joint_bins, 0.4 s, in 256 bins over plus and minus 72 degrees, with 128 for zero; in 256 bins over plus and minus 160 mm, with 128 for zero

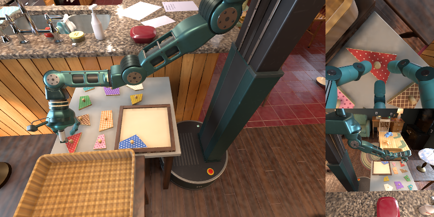R joints -8 53 45 42 -87 82, 674 161 816, 25 7 -97, 22 -98 -2, 30, tips 0 -24 152, 20 11 152, -20 12 153. Torso joints 583. Base. Camera 310 537 1414, -7 -63 -77, -100 9 2

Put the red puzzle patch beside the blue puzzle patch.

128 128 125 128 130 126 52 128 128 128 128 128 128 128 128 128 128 128 128 128
